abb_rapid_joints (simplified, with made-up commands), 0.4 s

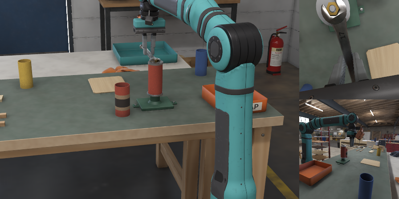R joints -22 0 87 1 93 11, 612 224 1081, 0 1 -100, -18 98 1, 17. Camera -1025 277 1537, 93 -3 -37, -3 -100 1
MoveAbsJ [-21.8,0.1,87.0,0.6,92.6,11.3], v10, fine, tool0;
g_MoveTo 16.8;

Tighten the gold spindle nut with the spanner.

MoveAbsJ [-18.9,-0.8,88.0,0.2,92.8,28.0], v80, fine, tool0;
g_MoveTo 0.0;
